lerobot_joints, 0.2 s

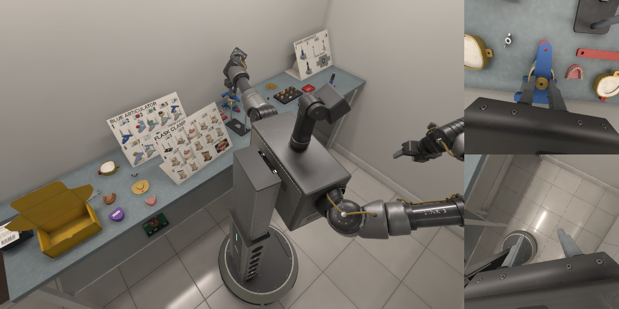R joints 122 34 -96 112 -68 18 -59, 519 -135 354, 23 34 -91, 82 -57 0, 62. L joints -6 97 -25 43 -73 28 145, 193 861 123, 0 0 -100, -99 -16 0, 25. Torso joints 777. Base. Camera -388 -414 1102, 27 59 -76, 91 -41 0
{"right_j1.pos": 122.0, "right_j2.pos": 34.1, "right_j3.pos": -95.8, "right_j4.pos": 112.4, "right_j5.pos": -68.1, "right_j6.pos": 18.3, "right_j7.pos": -59.0, "right_grip.pos": 56, "left_j1.pos": -6.4, "left_j2.pos": 97.4, "left_j3.pos": -25.4, "left_j4.pos": 42.5, "left_j5.pos": -72.8, "left_j6.pos": 28.4, "left_j7.pos": 144.7, "left_grip.pos": 23, "t1.pos": 777.5, "forward.pos": 0.0, "left.pos": 0.0, "turn_left.pos": 0.0}

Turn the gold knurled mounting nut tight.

{"right_j1.pos": 122.0, "right_j2.pos": 34.1, "right_j3.pos": -95.8, "right_j4.pos": 112.4, "right_j5.pos": -68.1, "right_j6.pos": 18.3, "right_j7.pos": -59.0, "right_grip.pos": 56, "left_j1.pos": -6.6, "left_j2.pos": 97.9, "left_j3.pos": -26.8, "left_j4.pos": 43.3, "left_j5.pos": -71.6, "left_j6.pos": 29.5, "left_j7.pos": 139.4, "left_grip.pos": 16, "t1.pos": 777.5, "forward.pos": 0.1, "left.pos": 0.0, "turn_left.pos": 0.0}
